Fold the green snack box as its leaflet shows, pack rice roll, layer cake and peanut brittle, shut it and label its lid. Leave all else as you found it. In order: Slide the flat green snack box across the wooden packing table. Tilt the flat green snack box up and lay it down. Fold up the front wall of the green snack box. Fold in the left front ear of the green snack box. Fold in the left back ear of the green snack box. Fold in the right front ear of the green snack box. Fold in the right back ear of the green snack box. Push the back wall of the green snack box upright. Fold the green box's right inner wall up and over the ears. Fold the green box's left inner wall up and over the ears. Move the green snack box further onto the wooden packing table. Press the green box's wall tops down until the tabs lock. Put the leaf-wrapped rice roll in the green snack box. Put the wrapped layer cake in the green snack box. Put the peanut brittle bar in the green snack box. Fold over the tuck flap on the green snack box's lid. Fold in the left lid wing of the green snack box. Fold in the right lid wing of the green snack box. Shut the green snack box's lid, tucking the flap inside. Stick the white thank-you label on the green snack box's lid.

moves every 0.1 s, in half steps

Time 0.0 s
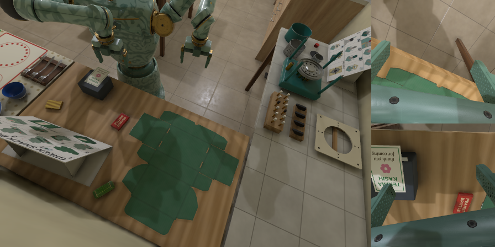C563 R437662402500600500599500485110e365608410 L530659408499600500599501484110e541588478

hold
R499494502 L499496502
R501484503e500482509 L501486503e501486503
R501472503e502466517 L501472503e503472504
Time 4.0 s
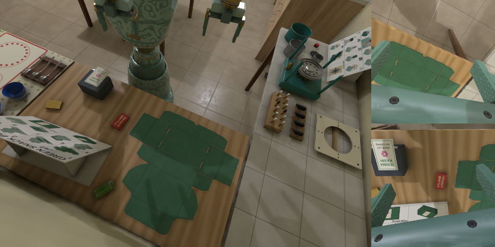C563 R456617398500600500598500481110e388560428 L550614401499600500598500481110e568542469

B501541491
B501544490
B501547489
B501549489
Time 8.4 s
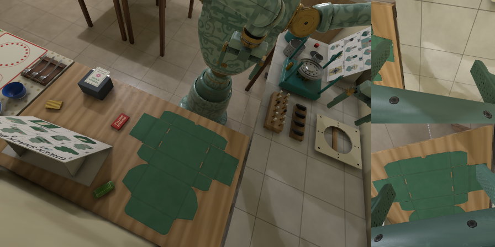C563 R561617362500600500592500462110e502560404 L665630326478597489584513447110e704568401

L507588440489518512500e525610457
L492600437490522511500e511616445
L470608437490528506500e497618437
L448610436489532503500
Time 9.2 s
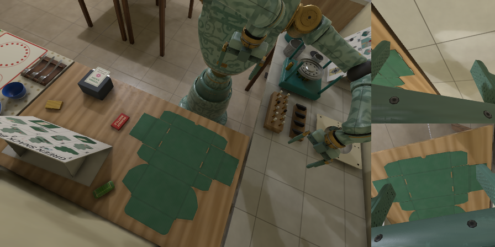C563 R561617362500600500592500461110e502560404 L639672300467594490546507412110e695614372

L366566454483548489500e407556424
L360552457481550485500e399546431
L360536462477550483500e396530436
L365522469475548482500e397516446
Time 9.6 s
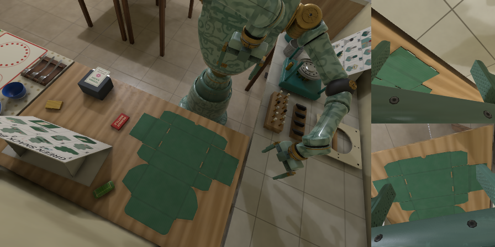C563 R561617362500600500592500461110e502560404 L609683292473596488511490401110e674624357

L371510475475548482500e400506454
L380498479476544481500e402498462
L392490481476540481500e413494472
L405484484477534483500e422490477
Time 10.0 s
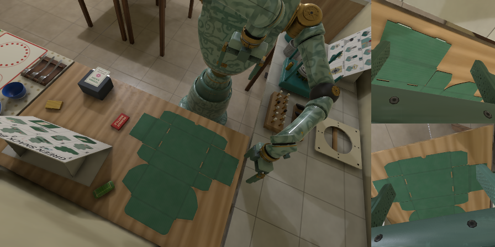C563 R561617362500600500592500461110e502560404 L584682288481596479477475406110e652624348

L420484489480530487500e434488483
L437482491483524489500e447488490
L454484494487518491500e458490494
L467490498490512493500
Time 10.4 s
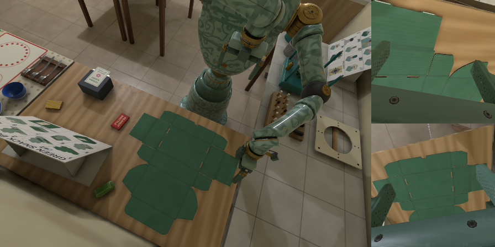C563 R561617362500600500592500461110e502560404 L572679286484594471460467415110e640621346

L483494498493506496500
L496496500
hold
hold
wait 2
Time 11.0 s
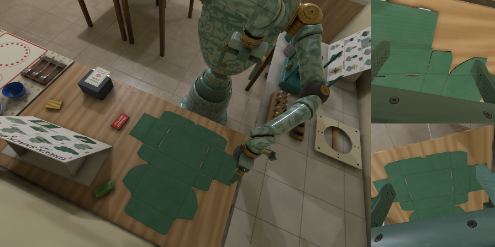C563 R561617362500600500592500461110e502560404 L570678286485594469458465416110e639621346

R504500502501502498500
R507502504504504493500
R513502505505506487500e491506500
R520502506508510481500e488508501
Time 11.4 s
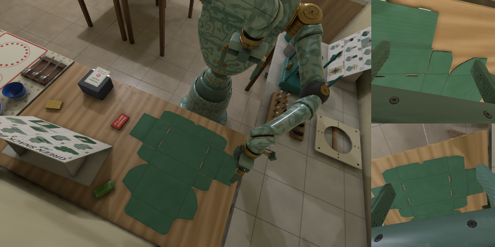C563 R563618362507600503591495458110e501561404 L570678286485594469458466416110e639621346

R526502507511514474500e485512499
R532500508515518467500e479518498
R537498506518522462500e472526497
R541490504521526457500e470528498
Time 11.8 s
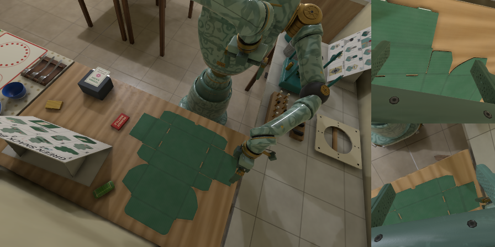C563 R570618363532594511580479444110e497565404 L570678286485594469458465416110e639621346

R544482498523532451500e467532498
R545472492528540447500e466532500
R541462483534546444500e462536503
R534452470541552440500e460542504
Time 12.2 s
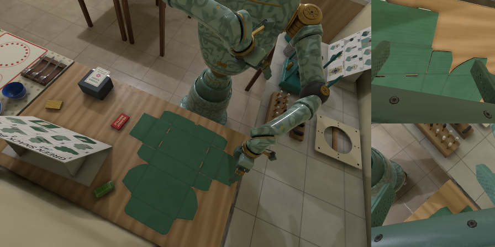C563 R579611361569571514548470418110e490571404 L570678286485594469458466416110e639621346

R524444454544556437500e460546504
R509436437550562436500e459550505
R487436418557566435500e459548510
R462444401565570433500e458556512
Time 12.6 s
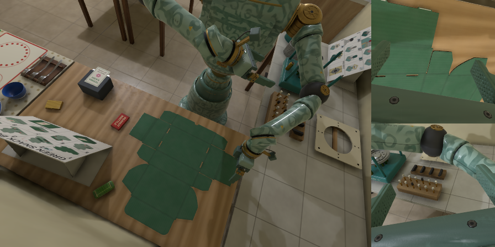C563 R580598346595530494495497400110e482581405 L570678286485594469458466416110e639621346

R434456386570572431500e459556514
R407476376575574431500e458558519
R378502368577580432500e462556521
R350532364580584434500
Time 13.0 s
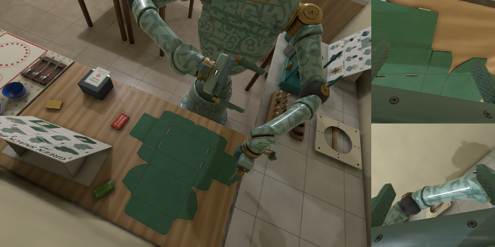C563 R558596318585499448459560431110e474592409 L570678286485594469458465416110e639621346

R327568377581586437500
R319604402581584441500
R324622430576580450500
R341624459569574464500e481540519
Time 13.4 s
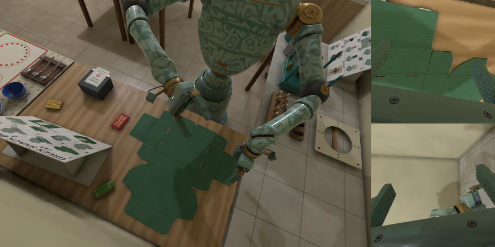C563 R521618299543514411471596502110e468602414 L570678286485594469458466416110e639621346

R359620484561568474500e487540516
R374622508559562479500e491536513
R384618527557558482500e493530514
R399618546556552484500e493528512
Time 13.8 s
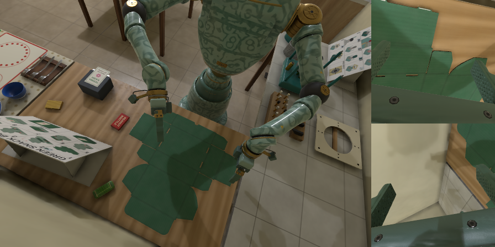C563 R495643302508549413497587549110e465609417 L570678286485594469458465416110e639621346

R413608558554548488500e494524511
R424600566550542490500e494522511
R438588571548538491500e497520510
R450576573545532492500e498516508
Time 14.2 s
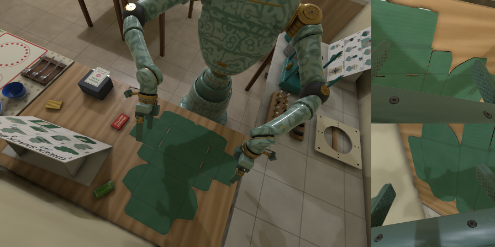C563 R480664316491577437522564574110e464614420 L570678286485594469458465416110e639621346

R460564572540528494500e498514508
R466554568536524496500e498514508
R473542560531518496500e499512506
R480534551527514496500e500510504
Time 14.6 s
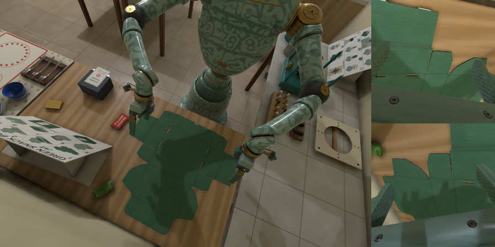C563 R473675330486590459537543582110e463617422 L570678286485594469458466416110e639621346

R487526543522512498500e500510504
R489516533516510499500
R493510521510506498500
R496504512504502500500
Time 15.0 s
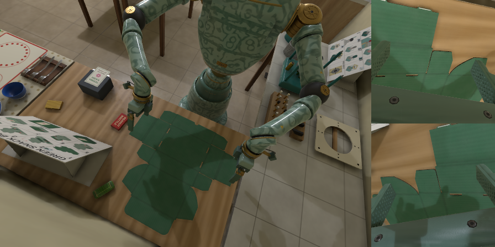C563 R471678336485594469542534584110e463618423 L570678286485594469458466416110e639621346

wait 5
R502498501
hold
hold
hold
R491524482486500506465 L492524485487500507465
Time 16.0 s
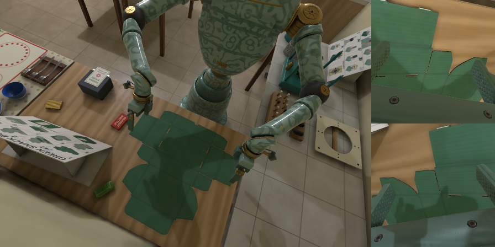C563 R471678336485594469542534584110e463618423 L570678286485594469458466416110e639621346

R480550465472500515460 L484550467473500513460
R477564458466500518460 L479564457465500515460
R478560457464500517460 L478560457462500516460
R479560459464500517460 L479560457462500516460
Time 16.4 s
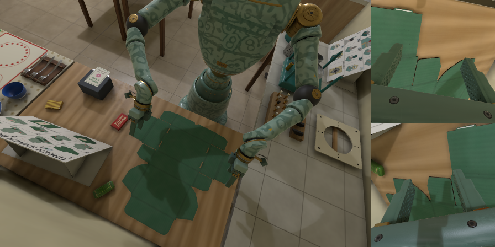C563 R467690327475583450537556574039e466627424 L566690278475583450463444426070e637630349

R479558462467500516462 L482558461465500515460
R489554474476498512500 L486552475476502512460
R495546488486498509500 L492544489486502506470
R497536496494500503500 L497534496
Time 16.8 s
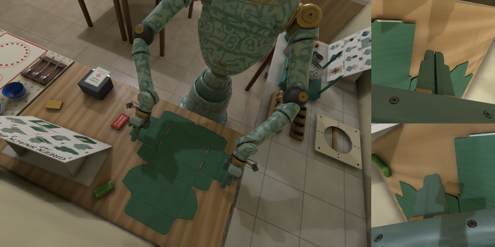C563 R463702321468571437531571563000e471636423 L563701272468571437468429437000e632637352

R500530500 L500530500
R502518501 L500518500
hold
hold
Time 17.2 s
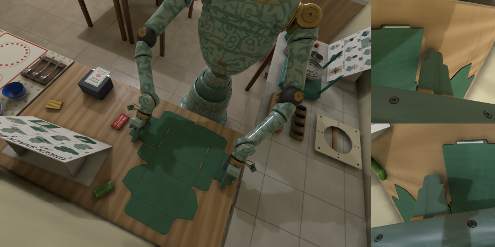C563 R464706321468570436532572562000e474638423 L562704272468569436469428438000e630639354

R506504510 L506508514
R512504524 L513506527
R520504540 L518508539
R523504551 L522508548
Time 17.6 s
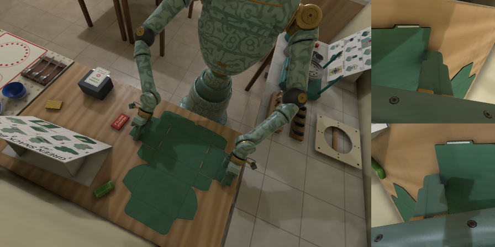C563 R465705325468569435531572562000e471639427 L564704276468569436469428438000e636640354

R526506557501498498500 L526506557
R528506562e470504548 L528506562503498499500
R531506566502496501500 L529508565e557510516
R532506569 L528508567501498498500e552506516
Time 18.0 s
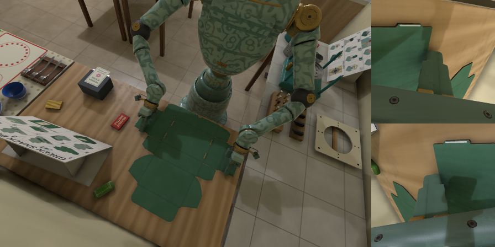C563 R471705338469569434530573562000e465640437 L570704288468569435471427438000e649643357

R532508569503496499500 L529508565502498496500
R530508568 L531510566
R530508568503498499500 L531510566504498497500
R531508566503498499500 L530510568
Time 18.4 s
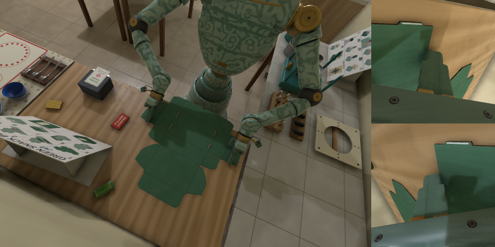C563 R478705351470568434529573562000e461641447 L576704301469568434472427438000e659645361

R526506557 L530508568504498497500
R520506544504498500500 L529506565
R515504535 L524506553
R512502529 L517506541
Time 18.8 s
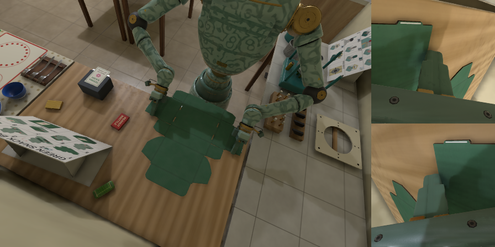C563 R482705360470569434528573563000e460642453 L582704313470569434472427437000e667646366

R506488514 L513504532
R500474504498500499510 L513500527
R500460513486500506508 L506488514
R505458534476500512503e490494540 L503472504498500499510
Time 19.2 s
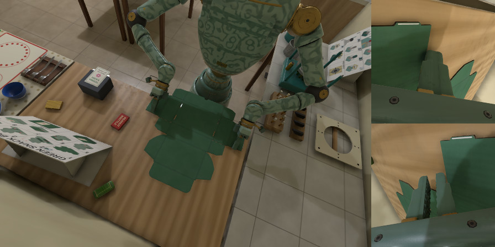C563 R483700363469566431527575560007e459641457 L584703318470569434472428437000e670646368

R511462551472500515500 L509460509486500504508
R515466562473500513514 L520458526475500509506
R525476577477500510500 L529462543471500512500
R532486585483500507509 L535466554471502512514
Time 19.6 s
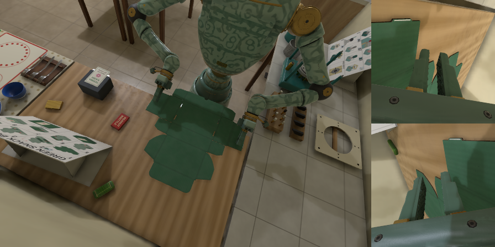C563 R486693376464549420520587545022e458641468 L588695323467557425477418448013e677645372

R536494589488500505500 L538476570477502510500
R538498590488500505509 L538488581483500507509e544496541
R536498589488500505500 L540494587486500504500e536496539
R533498583488500505500 L539496589486500504509e535496541
